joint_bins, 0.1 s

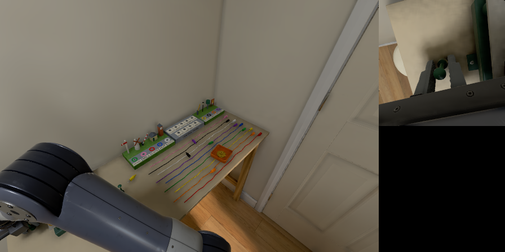R joints -38 51 67 -10 50 36, 547 346 800, 25 4 -97, 13 -99 0, 22. Torso joints 390. Base. Camera 6 98 1428, 59 -52 -62, -66 -75 0

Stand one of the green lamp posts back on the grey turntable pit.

128 128 128 128 128 128 0 128 128 128 128
